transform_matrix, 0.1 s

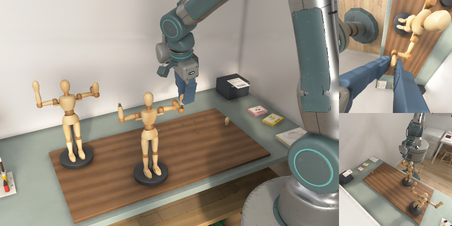R 458 190 312, 14 -13 -98, 98 19 12, 13. Camera -488 466 844, 83 -20 -51, -23 -97 0
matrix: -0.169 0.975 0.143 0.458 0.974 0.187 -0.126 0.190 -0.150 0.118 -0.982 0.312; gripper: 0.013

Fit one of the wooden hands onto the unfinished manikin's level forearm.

matrix: -0.169 0.975 0.144 0.458 0.974 0.188 -0.127 0.190 -0.151 0.119 -0.981 0.308; gripper: 0.009
